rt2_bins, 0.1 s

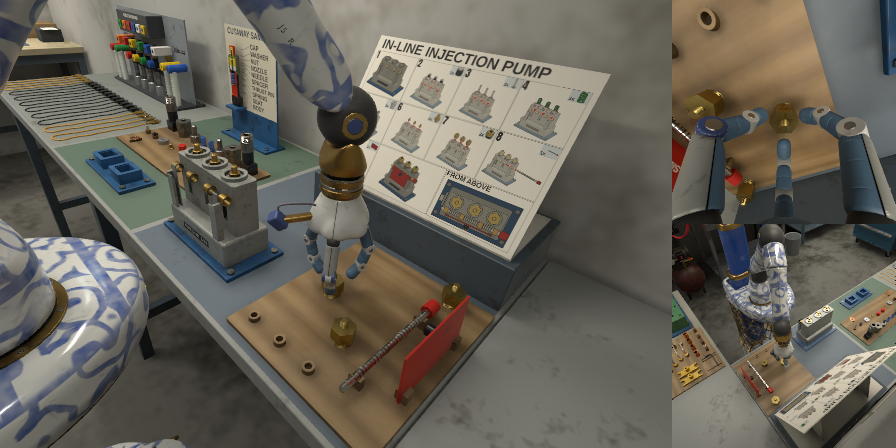R 455 -154 850, 0 0 -100, 83 56 0, 42, tips 0 -29 146, 25 14 147, -25 15 147. Base. Camera 110 -453 1237, 63 56 -54, 69 -72 7

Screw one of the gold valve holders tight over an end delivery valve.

0 128 128 127 128 128 128 180 128 128 128 128 128 128 128 128 128 128 128 128
